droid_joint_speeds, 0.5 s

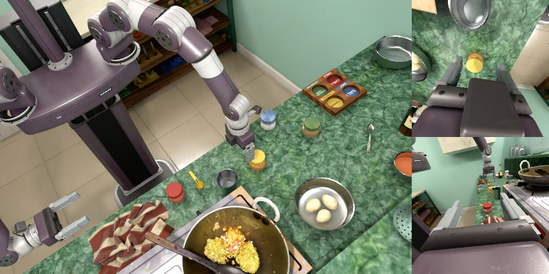R joints 33 62 55 41 -119 -101 -162, 403 -182 237, 4 100 0, 100 -4 1, 86. L joints 21 57 26 68 0 29 -111, 494 350 137, 1 0 -100, -100 0 -1, 78. Torso joints 904. Base. Camera 1008 33 1050, -56 22 -80, 55 82 -16

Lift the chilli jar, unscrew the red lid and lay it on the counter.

[0.00, 0.00, 0.00, 0.00, 0.00, 0.00, 0.00, 0.09, -0.51, -0.32, 0.25, 0.41, 0.00, -0.34, 0.38, 0.14, 0.000, 0.000, 0.000, 0.000]
